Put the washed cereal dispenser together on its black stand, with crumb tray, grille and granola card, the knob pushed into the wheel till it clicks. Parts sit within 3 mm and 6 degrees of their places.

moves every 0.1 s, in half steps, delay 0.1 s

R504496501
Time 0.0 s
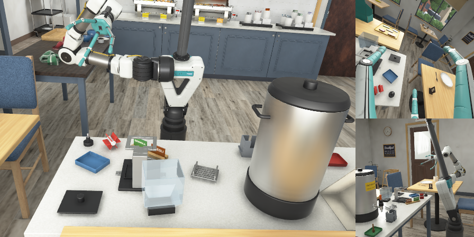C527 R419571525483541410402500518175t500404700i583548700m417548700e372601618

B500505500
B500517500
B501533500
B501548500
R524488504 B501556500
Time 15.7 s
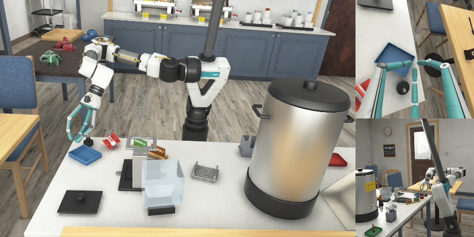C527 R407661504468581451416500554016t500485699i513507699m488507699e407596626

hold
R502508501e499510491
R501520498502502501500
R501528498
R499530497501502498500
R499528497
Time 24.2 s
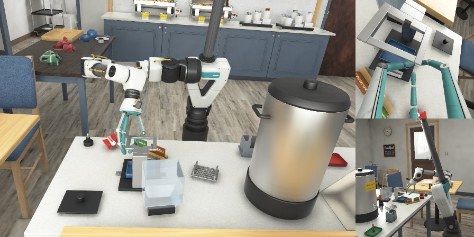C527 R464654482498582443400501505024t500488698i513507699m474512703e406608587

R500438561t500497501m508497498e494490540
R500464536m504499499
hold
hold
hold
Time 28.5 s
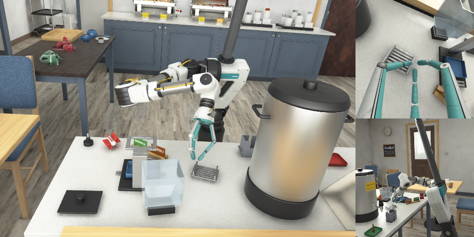C527 R532661484484579440403500526017t500485699i513507699m487508699e457620539

R501498503
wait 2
R503512499
R503524497
R502534494
R500532494
R499528496
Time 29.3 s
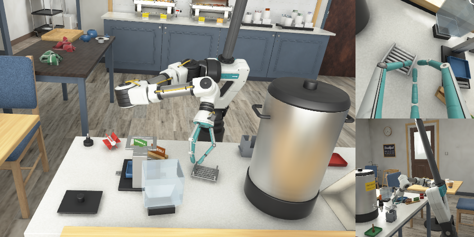C527 R532665483484579441403500526017t500485699i513507699m487508699e457621540

R499526496
R501518498
hold
hold
hold
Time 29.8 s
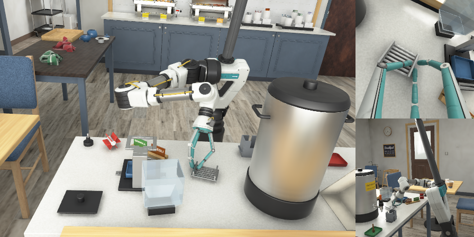C527 R531670482484579440403500526017t500485699i513507699m487508699e457624541

Rt500504500i496498500m504497500
hold
Rt500504500i496498500
Rt500504500i496498500m504498500
Rt500499500i496498500
Rt500499500i500499500m504497500
Ri501500500m504496500
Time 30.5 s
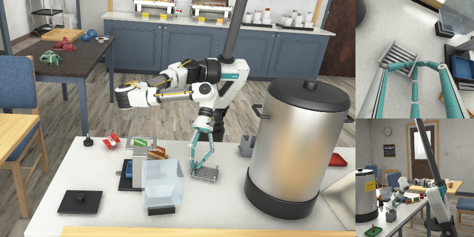C527 R531670482484579440403500526007t500488700i507505700m493505700e457624541

R501494503m504497500
R496478499500498500500t500508497i489494496m509494495
R489456496t500523490i471483485m526484484
R468430489500494500500t500536482i458476473m540476472
R447412488500490500500t500538481i456475470m543474469
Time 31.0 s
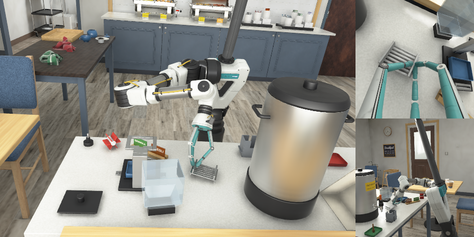C527 R530666481484579440403500525001t500490698i504503698m497503698e456622541

R429400492500486500500t500536482m542474470
R418396505500484500500
R415396519500482500500
R415398532498482499500
R415404543498482499500
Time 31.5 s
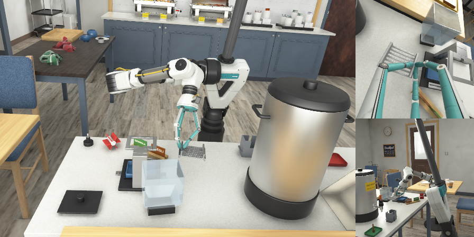C527 R514645481491579439401500514000t500491697i504503698m498504698e444613556

R414412553500482500500
R407428561500484500500
R401448567500484500500
R395484565500486500500e464478691
R394516556500488500500e479480694
